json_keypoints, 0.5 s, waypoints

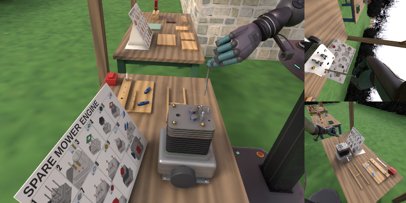R 510 255 388, 76 -28 -58, 35 94 1, 0, tips 15 38 124, 17 55 125, 6 44 69, -10 41 61, -22 40 55. Base. Camera 649 786 628, 4 -81 -59, -100 -6 3
{"arm": {"points": [418.3, 288.2, 457.9, 506.6, 245.8, 387.9, 513.6, 264.6, 388.1], "thumb": [15.2, 38.3, 124.3], "index": [16.6, 55.4, 125.3], "middle": [6.5, 43.9, 68.6], "ring": [-10.0, 41.0, 60.8], "little": [-21.8, 40.4, 54.8]}, "base": [0.0, 0.0, 0.000]}

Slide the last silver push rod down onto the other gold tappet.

{"arm": {"points": [394.3, 327.4, 405.9, 485.6, 292.4, 335.6, 491.0, 311.7, 336.0], "thumb": [17.0, 42.3, 123.3], "index": [17.1, 51.5, 124.2], "middle": [6.5, 43.9, 68.4], "little": [-21.5, 40.4, 54.7]}, "base": [-0.5, 0.0, 0.000]}
